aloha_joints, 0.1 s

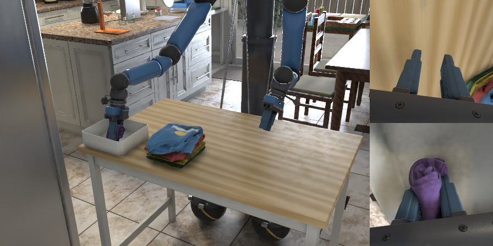R joints 10 46 44 2 -74 -96, 737 -320 820, 27 -2 -96, -96 6 -27, 26. L joints 8 -13 127 12 -84 -111, 450 221 841, 51 -14 -85, 82 -22 53, 30. Torso joints 634. Base. Camera 1838 612 1505, -80 -44 -41, -47 88 -3
[0.141, -0.233, 2.217, 0.212, -1.464, -1.943, 0.32, 0.167, 0.805, 0.765, 0.027, -1.295, -1.678, 0.27, 0.634, 0.000, 0.000, 0.000]

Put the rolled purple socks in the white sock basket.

[0.141, -0.233, 2.217, 0.212, -1.464, -1.943, 0.32, 0.166, 0.816, 0.722, 0.027, -1.263, -1.678, 0.27, 0.634, 0.000, 0.000, 0.000]
